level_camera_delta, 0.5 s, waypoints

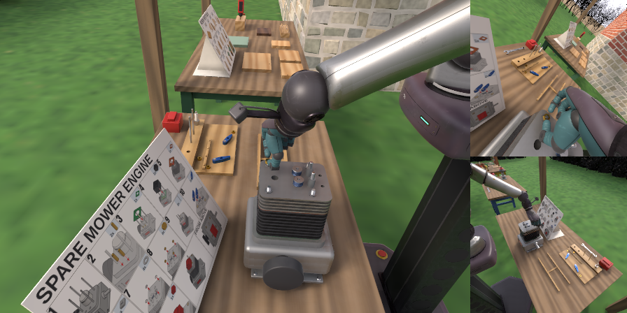R 87 410 545, 0 100 -1, -12 1 99, 8, tips 18 30 107, 18 62 108, 6 44 65, -10 42 58, -22 41 52. Base. Camera 628, 1 59 81, 100 -3 0

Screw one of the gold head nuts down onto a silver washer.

R498500501500362500498t500502499i500500499m500499509r500499508l500499506 B500500500
